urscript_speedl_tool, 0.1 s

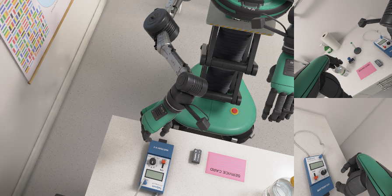R 27 877 372, 1 100 -1, -91 1 -41, 15, tips 15 26 124, 15 68 126, 6 44 74, -10 41 66, -21 39 59. L 323 728 420, 0 100 0, 24 0 97, 96, tips 15 12 123, 21 -106 124, 4 -106 125, -13 -107 122, -28 -104 102. Camera 1024, 0 87 50, 100 0 0

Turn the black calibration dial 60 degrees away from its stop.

halt
